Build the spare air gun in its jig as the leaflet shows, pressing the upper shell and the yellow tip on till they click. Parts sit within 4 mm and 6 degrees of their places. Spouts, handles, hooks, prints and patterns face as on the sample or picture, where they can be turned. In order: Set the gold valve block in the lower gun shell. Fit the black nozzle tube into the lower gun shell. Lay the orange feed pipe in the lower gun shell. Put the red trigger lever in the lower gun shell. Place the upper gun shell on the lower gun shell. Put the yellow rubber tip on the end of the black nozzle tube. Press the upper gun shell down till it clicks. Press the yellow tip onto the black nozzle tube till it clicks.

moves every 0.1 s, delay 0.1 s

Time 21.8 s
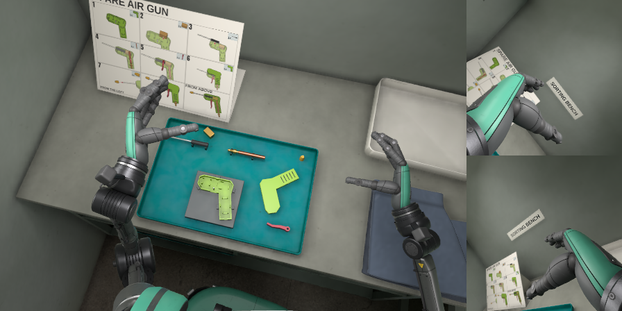C568 R574705329418512556549462578096t515488623i521606624m504606625r487607622l472604602e615742206 L471663342584496555555506417096t515512623i521394624m504394625r487393622l472396602e437751279

hold
R500496499e502495499 L500497499e503498500
R500489499e504485498 L499489498e508492500
R499480499501500500500e505473497 L499480498501500500500e512483499
R499474498e505467498 L499474498e512477499
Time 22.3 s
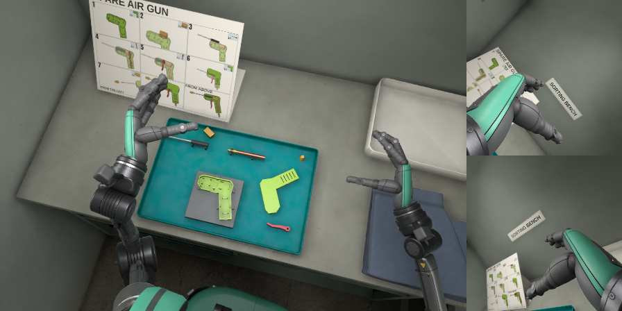C568 R574699329418511556549461578096t515488623i521606624m504606625r487607622l472604602e617737206 L471657342584496555555506417096t515512623i521394624m504394625r487393622l472396602e439747280

R499471498e504467499 L499471498e511473502
R500474500e502470499 L500474499e510475500
R500478501e501471499 L501477501e509477497
R501480501e501472498 L501480502e508479495
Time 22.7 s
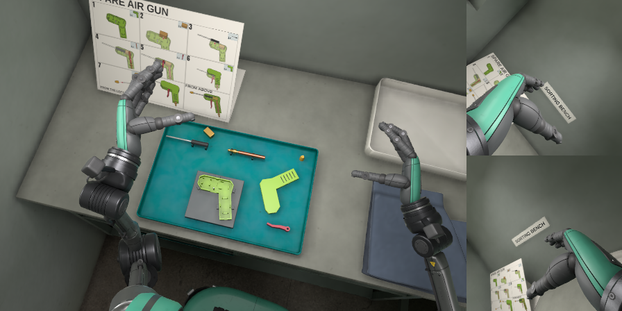C568 R574688329418511556549461578096t515488623i521606624m504606625r487607622l472604602e618724205 L471647341584496555555506417096t515512623i521394624m504394625r487393622l472396602e443736280

R500480500e500474498 L500480501e508479495
R500481500e500475498 L500480500e509480495
R500482500e499476499 L500481500e510480494
R500486501499500500500e497478498 L500486501e511483490
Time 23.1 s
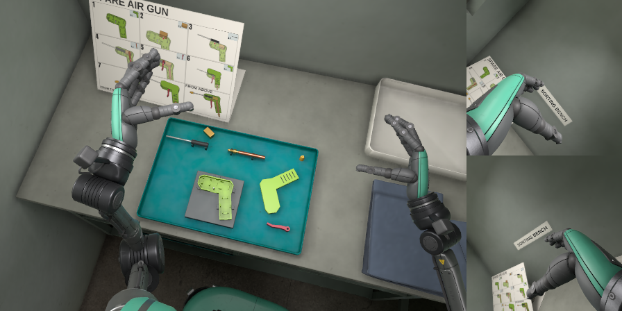C568 R574681329418511556549461578096t515488623i521606624m504606625r487607622l472604602e618713205 L471640342584496555555506417096t515512623i521394624m504394625r487393622l472396602e447728278

Re497487498 L500494502499500500500e510490491
R500500501 Le507497496
hold
hold
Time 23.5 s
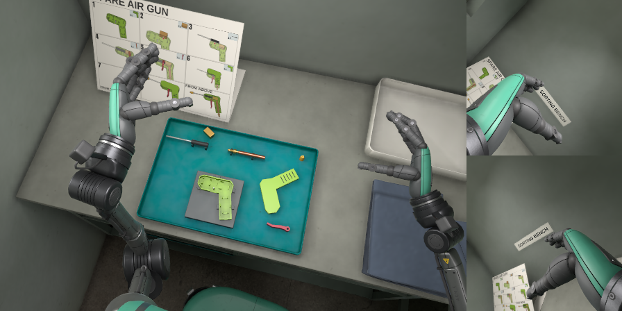C568 R574680329418512556549462579096t515488623i521606624m504606625r487607622l472604602e617710204 L471639342584497555555505416096t515512623i521394624m504394625r487393622l472396602e450725275

hold
hold
Li499500500m500504500
R500499499 Li498500500m500524497r500516501l500505502
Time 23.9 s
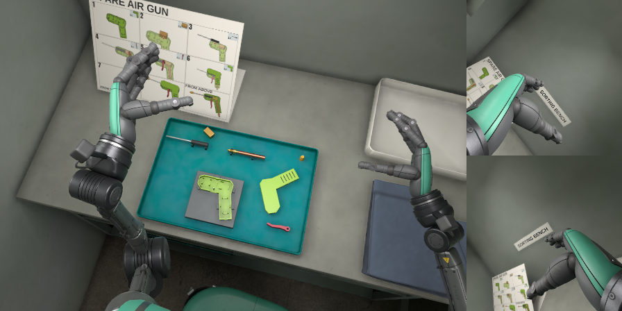C568 R574680329418512556549462579096t515488623i521606624m504606625r487607622l472604602e617710205 L471638342584496555555505416096t515512623i521394624m504396625r487393622l472396602e450725276

Li496500500m501551480r500543492l502529507
Li495500500m502556456r502563465l506558492
Lm502536456r503550448l507559464
Lm501514472r503524456l505535455
